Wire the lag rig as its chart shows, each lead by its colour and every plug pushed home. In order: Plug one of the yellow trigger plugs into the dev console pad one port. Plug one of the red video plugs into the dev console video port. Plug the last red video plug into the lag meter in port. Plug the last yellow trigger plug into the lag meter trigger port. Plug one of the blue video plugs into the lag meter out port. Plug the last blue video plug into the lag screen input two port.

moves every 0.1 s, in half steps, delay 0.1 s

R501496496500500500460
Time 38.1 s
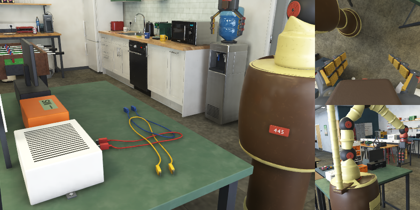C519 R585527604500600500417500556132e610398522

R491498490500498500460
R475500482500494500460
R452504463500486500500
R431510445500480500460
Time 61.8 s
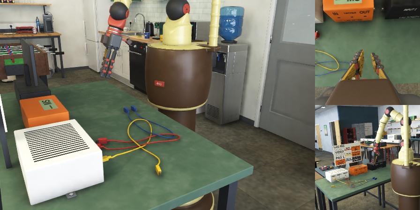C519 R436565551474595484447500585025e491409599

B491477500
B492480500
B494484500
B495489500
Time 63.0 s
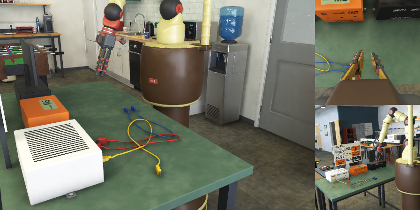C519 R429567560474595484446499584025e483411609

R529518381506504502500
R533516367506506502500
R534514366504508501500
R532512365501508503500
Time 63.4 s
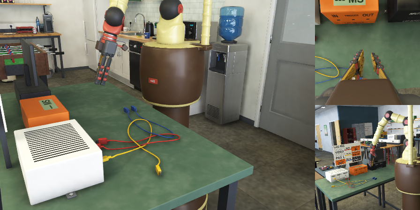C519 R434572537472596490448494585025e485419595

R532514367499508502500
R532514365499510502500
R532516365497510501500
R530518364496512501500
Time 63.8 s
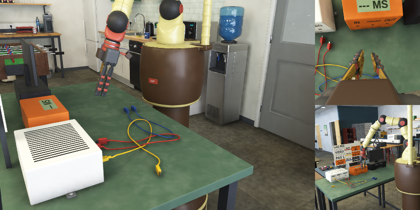C519 R440575509470595494454491588025e487430577

R530522366492514499500
R530524366492516499500
R528530370490518498500
R527536374488520498500
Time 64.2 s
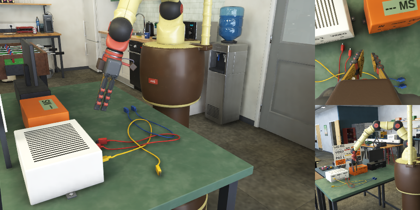C519 R446580480470595495463493593025e490445560

R524546387490516498500
R521552408492510499500
R512550443494504500500
R503540474
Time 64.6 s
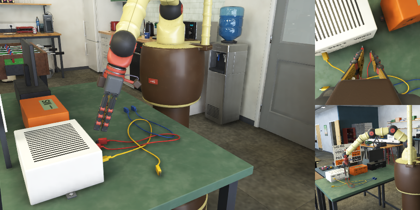C519 R451590456470595495474497597025e492465546

R498520495
R497504503
hold
hold
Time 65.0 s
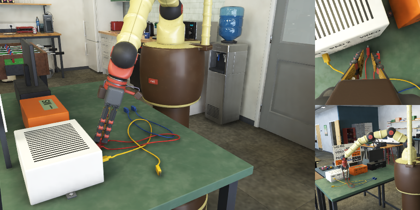C519 R452596452470595493475499597025e492472544

hold
hold
R497496501
R495496502
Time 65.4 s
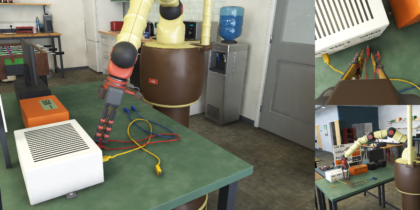C519 R452596452470595493475499597025e492472544

hold
hold
hold
R501498504
R500502506498500499500
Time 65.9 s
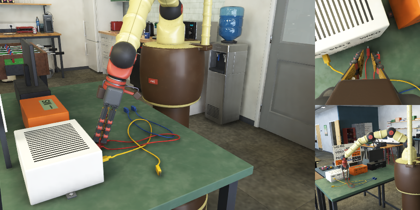C519 R451596452470595493475499597025e492472544

R497506508498498499500
R497506508
R498506506
R499508504
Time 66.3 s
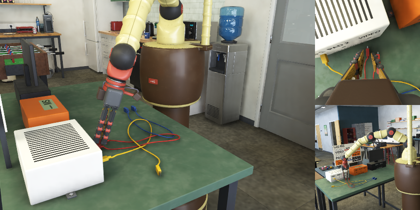C519 R451598453470595492474500596025e492473544

R499508504
R499506502
R501506504
R501506504
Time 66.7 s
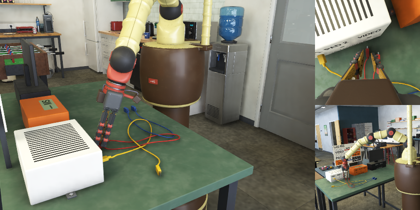C519 R451600453470595492474500596025e491474544

R501508504
R499508504
R499506502
R499504502
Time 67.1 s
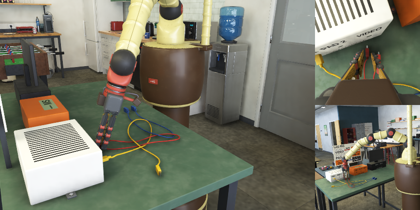C519 R451603453470595492474500596025e491476543

R501506503
R501508504
R501508504
R500496506
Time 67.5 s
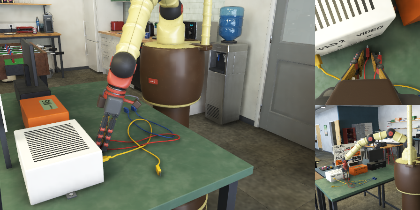C519 R451604452470595492474500596025e491478543

hold
hold
hold
hold
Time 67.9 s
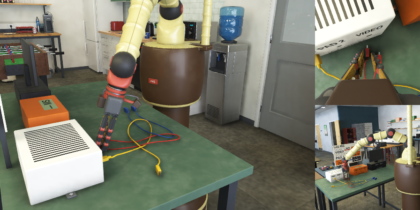C519 R451604453470595492474500596025e491477543

hold
R499496504500500500475
hold
hold
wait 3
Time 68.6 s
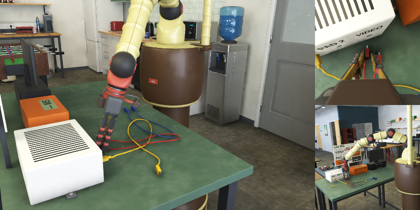C519 R451604453470595492474500596022e491477543

hold
hold
hold
hold
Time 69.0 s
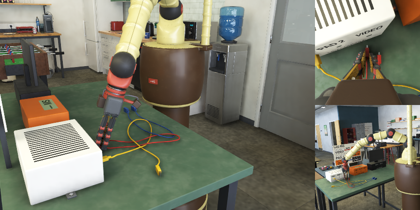C519 R451604453470595492474500596011e491477543

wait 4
R501494504
hold
hold
hold
R509482510
R517468517502498494500
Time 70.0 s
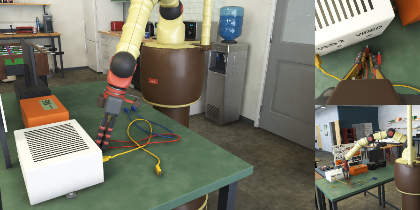C519 R451604453470595492474500596011e491477543

R523456525512494479500
R522460534521492459500
R518468532522490440500
R515478529514490426500
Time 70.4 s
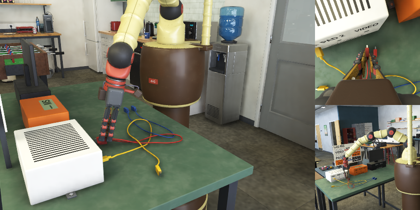C519 R455598457483598498470497595011e489471544

R514482526499492421500
R512482526484496422500
R510482525467500428500
R506484524454504434500
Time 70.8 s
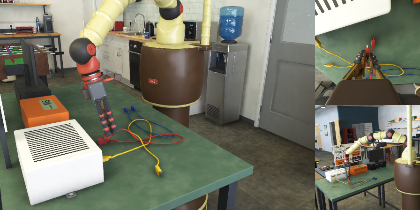C519 R458594461532595499467512593011e473475547

R504488518443508445500
R497492514435512455500
R493496512431518468500
R490500511429524478500
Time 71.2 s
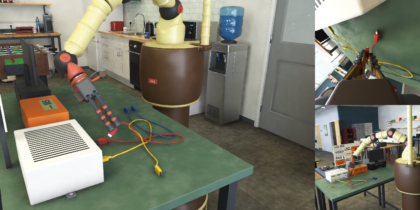C519 R459592465563570466482555581011e460477557

R486500508428528488500
R483502506428532499500
R480504503431536509500
R476506502435540515500
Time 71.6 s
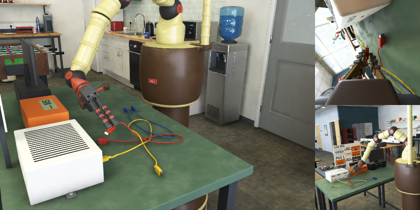C519 R457593466558538428499588547011e456483567

R468512495444544518500
R458518491455544518500
R458520487474530512500
R464520489488516504500
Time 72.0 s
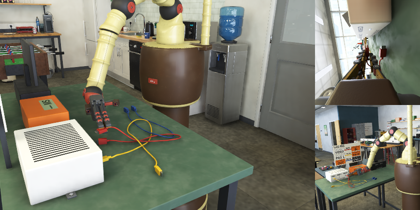C519 R451596464532512406496599511011e460496571

R476508491e499536502
Re501520503
R499496504
R499492502500502500500
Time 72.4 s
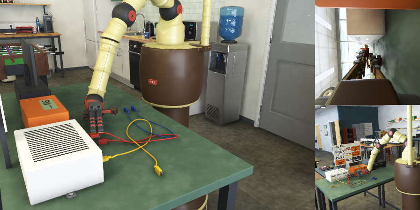C519 R446599462525507404494600506011e460503572

hold
hold
hold
hold
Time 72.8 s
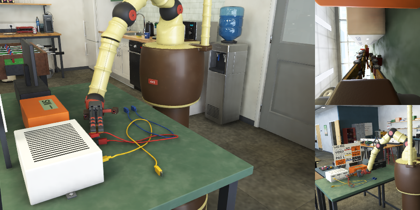C519 R446599462524508403494600506011e460502571

R499496502
R496498499498500499500
R492498497
R491498497497500497500
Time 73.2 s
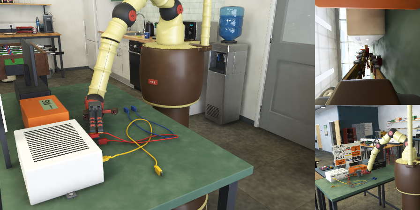C519 R445599462525507403495600506011e460503571

R491496497
R492498497
R492496497498500499500
R492498497
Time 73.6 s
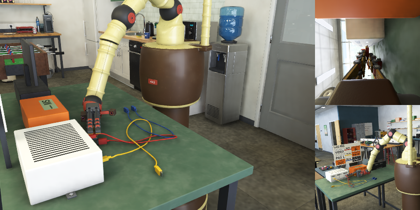C519 R443599461525506403496600505011e459505571

R492498497498500499500
R492496497498500499500
R492496499
R494496500
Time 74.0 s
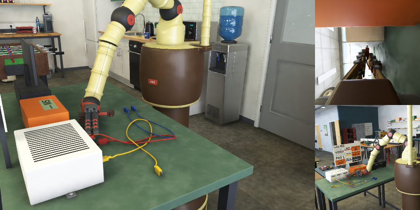C519 R442600459525504403497600504011e459507571

R494494498
R494496498
R492496497
R489496496
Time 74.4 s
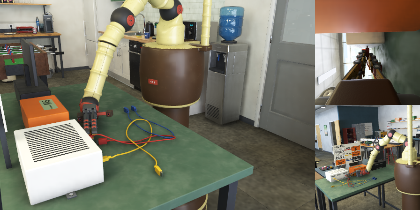C519 R441599459525504403497600503011e458508571

R487494495
R484494492
R483494489
R479492488
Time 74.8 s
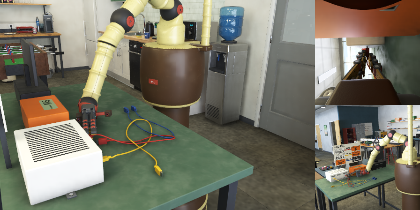C519 R440599459526504404497600503011e457509571

R479492488
hold
hold
hold
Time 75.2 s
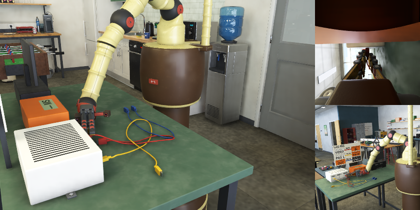C519 R439599458527504404497600503011e457510571

R489492494
R492492497
R496492499
R499492502
R501492504
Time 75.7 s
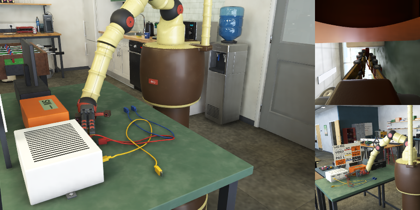C519 R439599458526504404497600503011e457509571

R504492506
hold
R504492508
hold
